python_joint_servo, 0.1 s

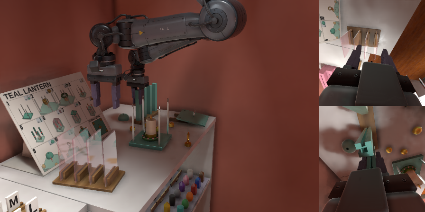R joints 5 -11 -8 65 29 -70 64, 425 -144 110, 0 0 -100, -99 -13 0, 23. L joints -38 -4 2 125 33 -87 -111, 200 290 245, 0 0 -100, -96 -28 0, 56. Torso joints 786. Base. Camera -462 950 522, 55 -78 -30, -82 -57 0
right.servo_j([0.095, -0.184, -0.132, 1.140, 0.500, -1.224, 1.114])
right.gripper.move(0.023)
left.servo_j([-0.659, -0.072, 0.040, 2.187, 0.577, -1.514, -1.935])
left.gripper.move(0.056)
torso.move(0.786)
base.move(0.000, 0.000, 0.000)

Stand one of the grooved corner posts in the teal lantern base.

right.servo_j([0.082, -0.172, -0.159, 1.189, 0.527, -1.262, 1.106])
right.gripper.move(0.011)
